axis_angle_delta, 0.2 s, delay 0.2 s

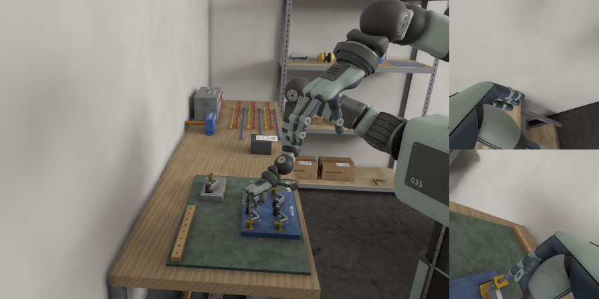R 407 -413 954, 33 11 -94, 94 6 33, 0, tips 18 37 68, 14 40 105, 5 37 63, -8 34 55. L 567 58 1415, 0 0 -100, -100 0 0, 81, tips 13 10 103, 18 -89 104, 3 -89 105, -11 -90 102. Base. Camera 951 507 1613, -40 -84 -38, -90 43 2

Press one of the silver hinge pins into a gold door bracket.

right position: -0.1 0.0 -1.3; rotation: 0.34 0.94 -0.06 0.4; thumb: 0.0 0.0 0.0; index: 0.0 -0.1 0.0; middle: 0.0 0.0 0.0; ring: 0.0 -0.1 0.0
left position: 0.0 0.0 0.0; rotation: 0.97 0.21 0.07 0.1
base: 0.0 0.0 0.0
